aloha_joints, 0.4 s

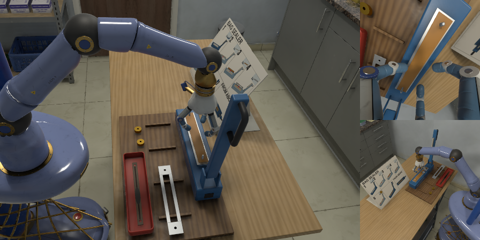R joints -22 39 1 73 -3 68 2, 574 202 119, 1 -3 -100, 93 37 0, 55, tips 0 -36 137, 31 18 137, -30 18 137. Torso joints 457. Base. Camera 619 -518 818, -11 72 -68, 97 21 7
[-0.385, 0.673, 0.010, 1.280, -0.046, 1.189, 0.036, 0.39, 0.000, -0.036, 0.137, 0.031, 0.018, 0.137, -0.030, 0.018, 0.137, 0.457, 0.000, 0.000, 0.000]

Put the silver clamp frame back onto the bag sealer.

[-0.385, 0.668, 0.010, 1.268, -0.046, 1.209, 0.035, 0.41, 0.000, -0.038, 0.139, 0.033, 0.019, 0.139, -0.033, 0.019, 0.139, 0.457, 0.000, 0.000, 0.000]
